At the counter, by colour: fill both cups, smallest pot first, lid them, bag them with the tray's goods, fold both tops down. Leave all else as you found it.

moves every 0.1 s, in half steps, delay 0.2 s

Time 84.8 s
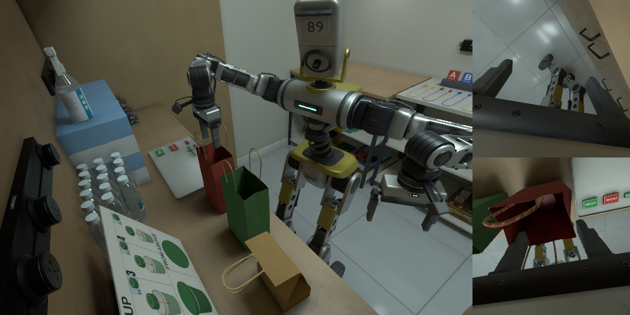C534 R466603429500600499447501585072e463560501 L587626348500600500405500532110e654592366

R454522590502500500497
R466544583
R477564573502500500496e503538576
R487580563e505540566
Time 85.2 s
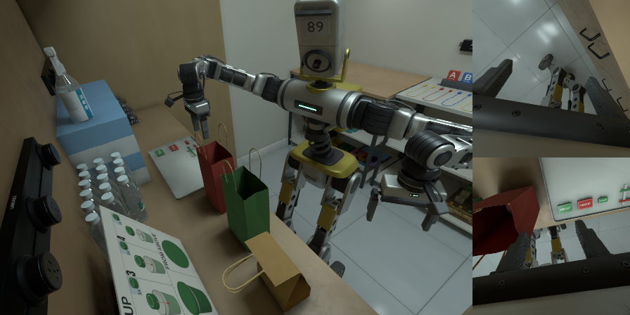C534 R456608448500600500447500585069e462567519 L587626348500600500405500532110e654592366

R495588556500500500497e506546558
R499592553e509548554
R500592551e514540551
R500590551
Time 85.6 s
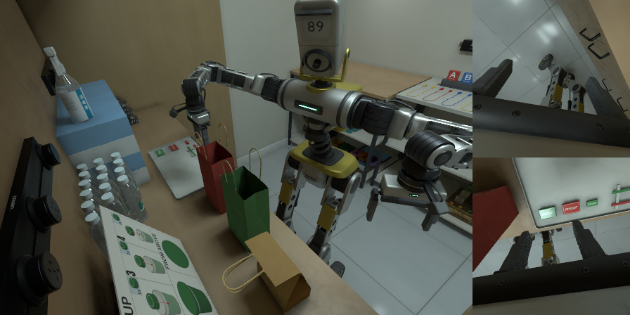C534 R454627461500600500447500585062e463577532 L587626348500600500405500532110e654592366

R498588550
R499574542
R499556532
R499530518
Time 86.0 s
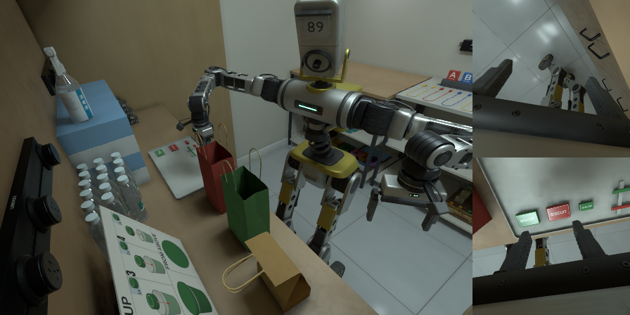C534 R454645471500600500447500585062e467584542 L587626348500600500405500532110e654592366

hold
hold
R500500498
R500504498
R500522500500502500500
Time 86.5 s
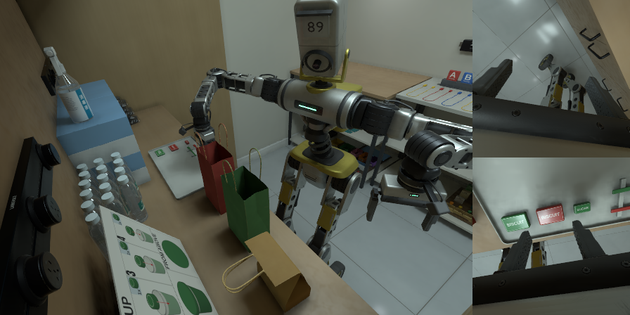C534 R454649473500600500447500585062e468586544 L587626348500600500405500532110e654592366

R500542500
R500552500
R500554500
R500550500500500502500
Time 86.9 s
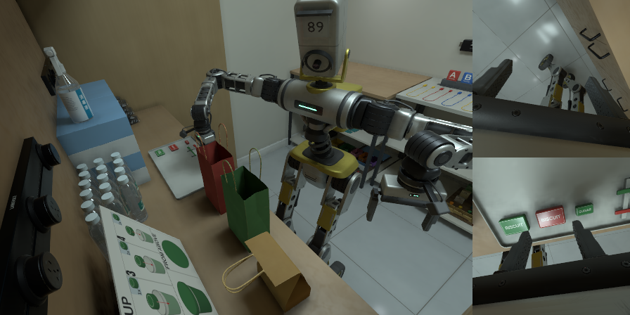C534 R454655473500600500447500585062e467587543 L587626348500600500405500532110e654592366

R500542498
R500524498
R500508500
hold
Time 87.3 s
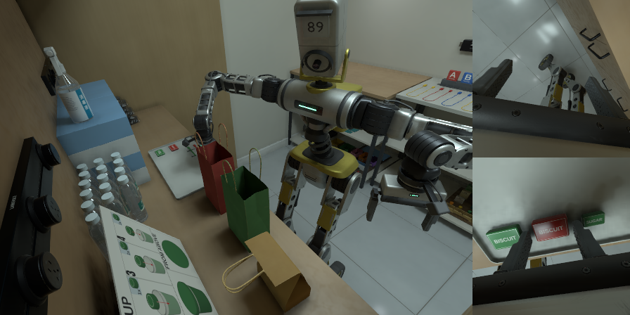C534 R454665473500600500447500585062e466589541 L587626348500600500405500532110e654592366

R500500500500500500483
R500500500
hold
hold
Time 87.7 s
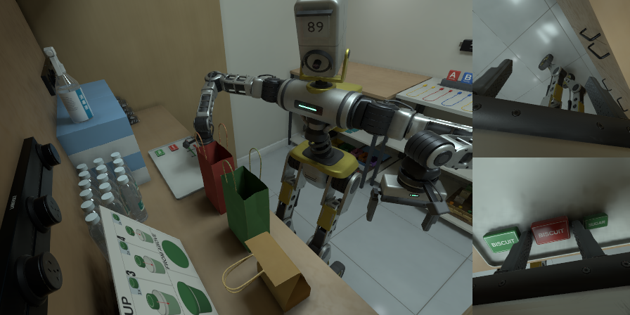C534 R454665473499600500447500585049e466589541 L587626348500600500405500532110e654592366

R500500500500500500497
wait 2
R500468500
R501432496
R501408484e501472496
R501402472
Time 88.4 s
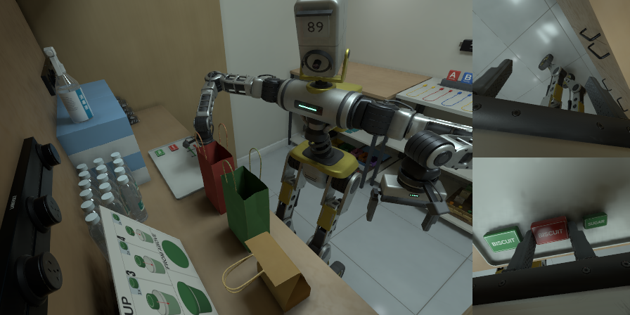C534 R454660473499600500448500585048e467588542 L587626348500600500405500532110e654592366

R501400460
R502402452500502498500
R500402449
R500402449
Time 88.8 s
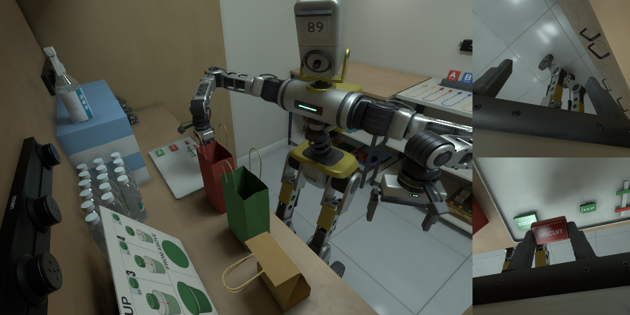C534 R454640466499600500448500585048e464581537 L587626348500600500405500532110e654592366

R501404447
R503406446e494446442
R510412439500502502500
R518424430
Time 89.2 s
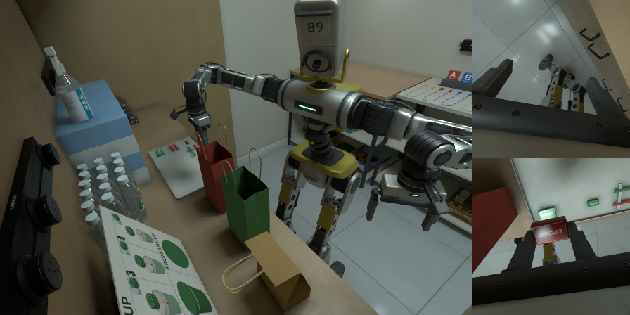C534 R455619455500600500448500586048e462571525 L587626348500600500405500532110e654592366

R532448420
R542470410
R550488405e508472406
R554498408e513476409
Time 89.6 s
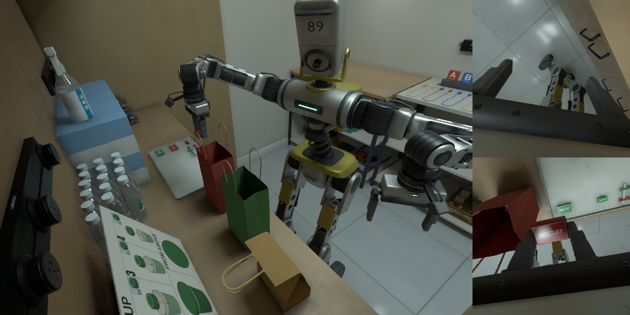C534 R460604440499600500449500586048e462562508 L587626348500600500405500532110e654592366

R546500421500500500500e515482423
R535500439
R520500467
R506502489
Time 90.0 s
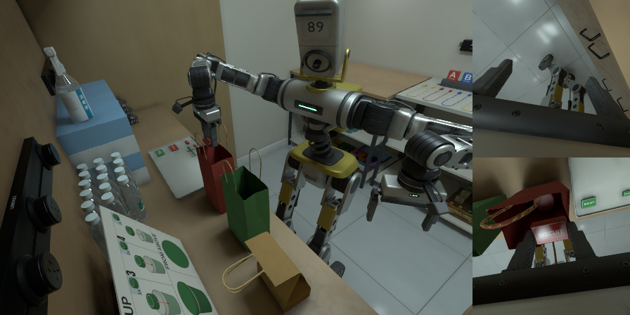C534 R470603421499600501449499586048e465558491 L587626348500600500405500532110e654592366

hold
hold
R500518502
R501536504498498498500
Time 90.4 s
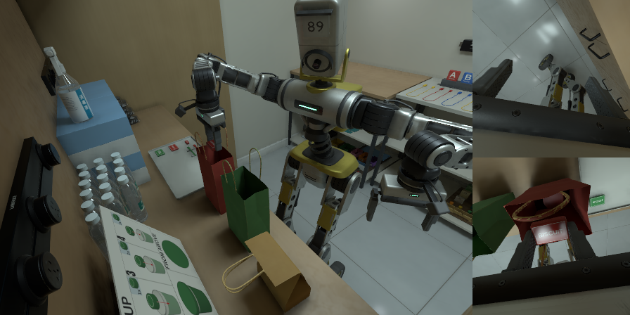C534 R472604419499600500449499586048e465558490 L587626348500600500405500532110e654592366

R499546504
R500546502
R500544502
R500538500500500500512
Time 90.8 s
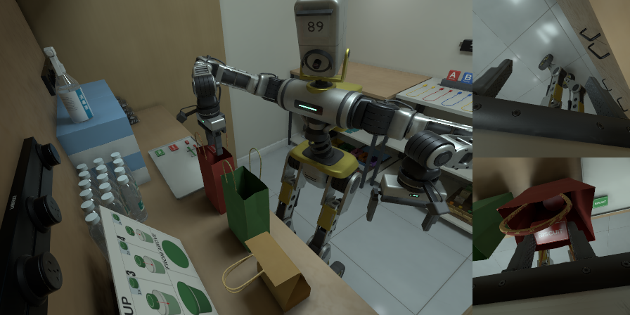C534 R472611419500600500448501586048e463562491 L587626348500600500405500532110e654592366

R500522500
hold
hold
R500500500
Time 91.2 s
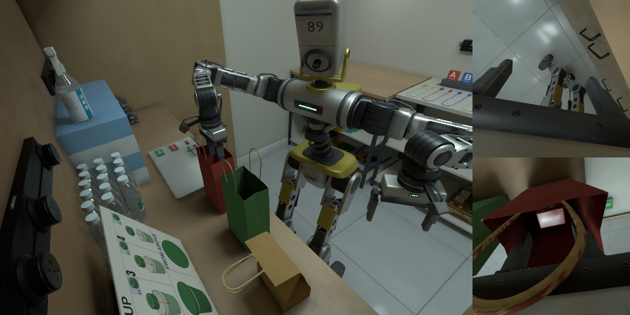C534 R472618419500600500448501586060e462564491 L587626348500600500405500532110e654592366

hold
hold
R500472500
R500444502e512472500
